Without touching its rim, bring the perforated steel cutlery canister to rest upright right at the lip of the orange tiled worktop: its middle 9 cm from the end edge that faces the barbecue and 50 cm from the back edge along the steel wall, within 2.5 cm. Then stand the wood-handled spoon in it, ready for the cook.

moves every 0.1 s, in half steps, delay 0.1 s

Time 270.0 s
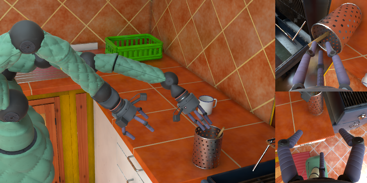C524 R517680563569571513551465421102e423577518 L582688588566569471437573528030e455633616

L478472510
L468460515500500500513
L452450521
L435442528500500500531
L419438535
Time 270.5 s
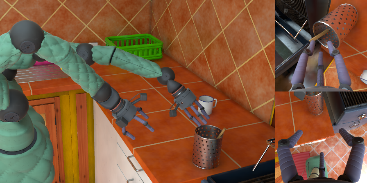C524 R517680563569571513551465421102e423577518 L577682590567569471437573528048e452624619

L405438541500500500524
L397442545
L391444548500502500528
L394448545
L405454541500502503513
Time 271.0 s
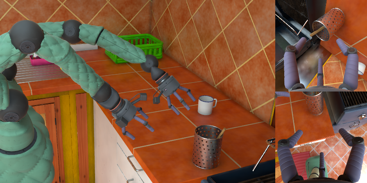C524 R517680563569571513551465421102e423577518 L561672597567568471438573527089e438602629

L424464532500500503500
L445474523
L466484515
hold
hold
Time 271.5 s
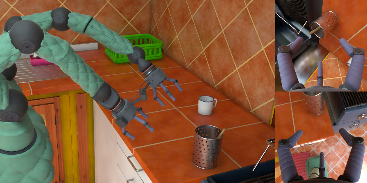C524 R517680563569571513551465421102e423577518 L547666603567569471437573528102e427591634

hold
hold
hold
L497494500
hold
